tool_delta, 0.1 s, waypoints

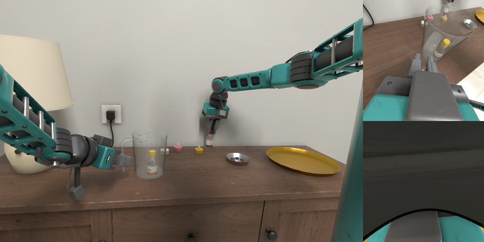R 135 233 837, -9 95 30, 97 1 26, 19. L -155 246 535, 41 47 78, 88 0 -47, 18. Camera 309, 1 23 97, 100 -5 0

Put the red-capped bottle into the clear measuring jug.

R505500482500500500496 L500500500500500500495
